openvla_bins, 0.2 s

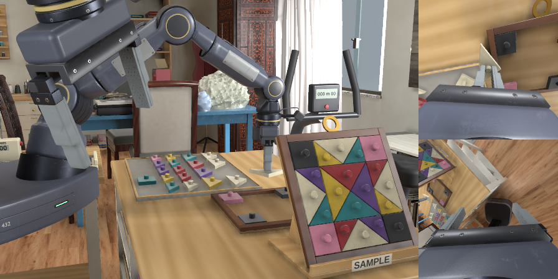R -103 -17 469, 20 84 51, -41 54 -74, 110. L 167 75 1261, 1 98 19, -3 19 -98, 14. Base. Camera 1197, -1 -98 -19

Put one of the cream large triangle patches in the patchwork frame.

128 128 128 128 128 128 255 140 132 108 129 177 138 26 128 128 128
